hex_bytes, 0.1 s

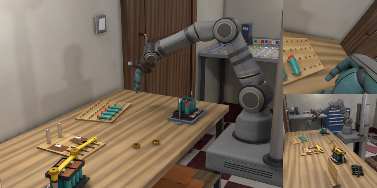R -35 457 1509, -21 98 -4, -17 0 99, 12, tips 13 22 104, 13 57 106, 5 36 62. Base. Camera 573, -1 30 95, 100 3 0

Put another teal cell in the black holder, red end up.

8D084E8AE7AD81C92DDA7800800800800800800800800800800800800
